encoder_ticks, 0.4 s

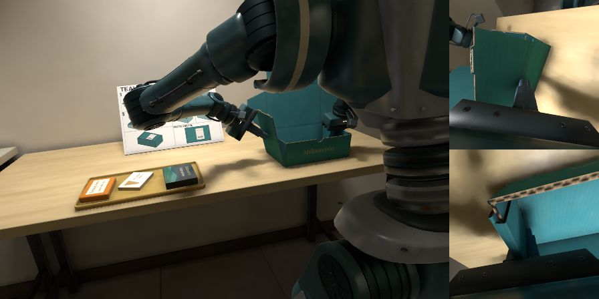R joints 80 40 -109 99 60 -58 69, 500 -177 26, 30 3 -95, -3 100 2, 9. L joints 56 46 -73 88 115 -51 22, 487 93 96, 4 -80 -60, -3 60 -80, 0. Torso joints 403. Base. Camera -396 394 380, 93 -17 -33, -21 -98 -8
2960,2506,804,3171,2731,1393,2835,9,2682,2566,1223,3050,3357,1469,2299,0,403,0,0,2048

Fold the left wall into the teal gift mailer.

2945,2500,797,3158,2717,1406,2840,0,2609,2599,1264,2965,3468,1425,2116,0,402,0,0,2048
